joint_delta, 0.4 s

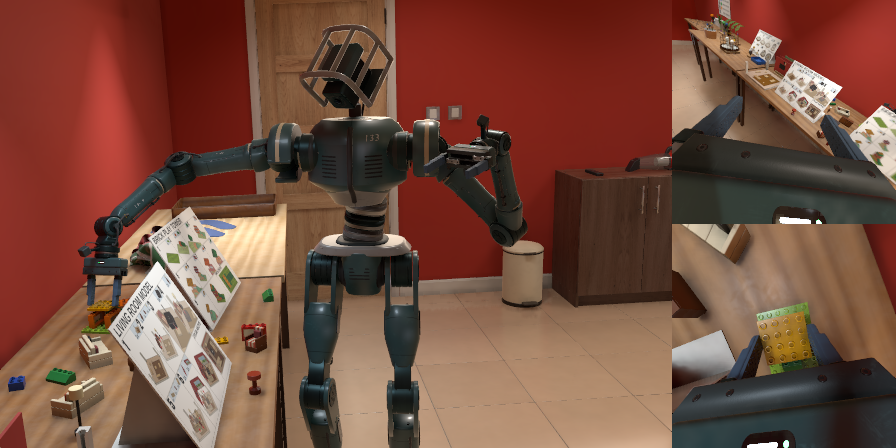R joints 44 83 -71 62 -71 46 -30, 407 -661 75, 35 0 -94, 0 -100 0, 63. L joints 11 42 32 136 -98 75 -3, 417 281 433, 80 -56 -22, -57 -82 3, 110. Torso joints 462. Base. Camera 2032 313 672, -96 -18 -22, -18 98 -4

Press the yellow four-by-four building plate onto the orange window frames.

R495491499489505494492490 B500500500
